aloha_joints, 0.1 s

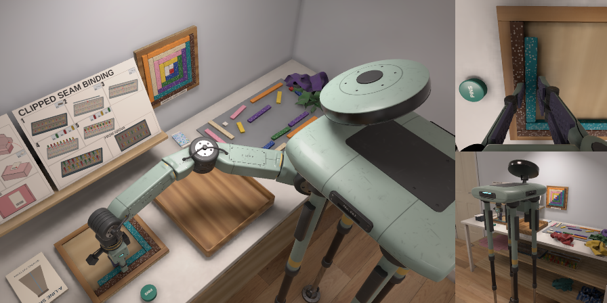R joints -43 100 -100 60 -77 87 6, 422 629 44, 0 0 -100, 100 9 0, 25. Torso joints 603. Base. Camera -213 710 1203, 52 -42 -74, -61 -79 2
[-0.755, 1.750, -1.737, 1.042, -1.336, 1.517, 0.111, 0.21, 0.603, 0.000, 0.000, 0.000]

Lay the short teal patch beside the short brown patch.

[-0.755, 1.750, -1.737, 1.042, -1.336, 1.517, 0.111, 0.30, 0.603, 0.000, 0.000, 0.000]
